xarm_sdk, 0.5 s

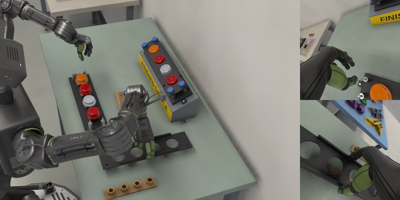R 446 -297 53, -1 0 -100, -21 -98 0, 81, tips 15 0 125, 24 96 126, 7 96 125, -10 41 57, -22 41 52. L 432 244 135, 0 0 -100, -84 -54 0, 24, tips 15 -27 124, 24 -67 125, 6 -67 125, -10 -40 66, -21 -39 59. Base. Camera -88 -1117 1261, 39 60 -70, 86 -51 5
right.set_servo_cartesian([446.1, -297.0, 53.5, 179.9, 0.5, -12.3])
right.set_gripper_position(714)
right.move_thumb(15.3, 0.4, 125.1)
right.move_index(23.6, 95.9, 125.6)
right.move_middle(6.6, 96.3, 125.4)
right.move_ring(-10.3, 41.2, 56.9)
right.move_little(-21.6, 41.0, 51.9)
left.set_servo_cartesian([432.3, 244.0, 134.6, 179.9, -0.2, -57.3])
left.set_gripper_position(215)
left.move_thumb(14.9, -27.3, 124.5)
left.move_index(24.0, -66.5, 125.1)
left.move_middle(5.7, -66.6, 124.9)
left.move_ring(-9.9, -40.0, 66.0)
left.move_little(-21.2, -39.1, 59.3)
base.move(0.0, 0.0, 0.0)

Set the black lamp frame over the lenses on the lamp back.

right.set_servo_cartesian([443.0, -293.4, 56.6, 179.8, 0.4, -12.3])
right.set_gripper_position(586)
right.move_thumb(16.1, 23.3, 125.5)
right.move_index(22.7, 84.0, 126.7)
right.move_middle(5.5, 85.3, 125.4)
right.move_ring(-10.5, 41.4, 56.7)
right.move_little(-21.6, 41.9, 50.9)
left.set_servo_cartesian([429.0, 248.1, 134.9, 180.0, -0.3, -57.3])
left.set_gripper_position(218)
left.move_thumb(14.4, -26.6, 123.6)
left.move_index(24.0, -66.9, 125.7)
left.move_middle(5.7, -66.7, 124.9)
left.move_ring(-10.0, -39.9, 66.1)
left.move_little(-21.0, -39.1, 59.2)
base.move(-45.1, 93.3, -6.3)
